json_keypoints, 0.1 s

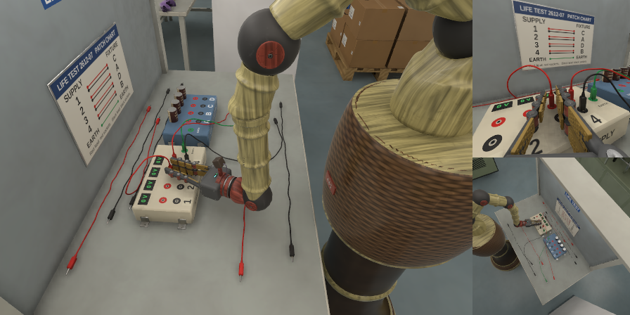R 610 -186 90, 85 -53 -7, -53 -85 0, 21. Base. Camera 481 472 730, -7 -73 -68, -100 9 0
{"arm": {"points": [508.4, -122.3, 98.0, 620.9, -168.1, 89.6, 599.2, -203.1, 89.6]}, "base": [0.0, 0.0, 0.000]}

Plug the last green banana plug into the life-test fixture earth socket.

{"arm": {"points": [505.9, -120.8, 97.0, 618.9, -165.6, 88.5, 596.1, -202.4, 88.5]}, "base": [-0.1, -0.1, 0.000]}
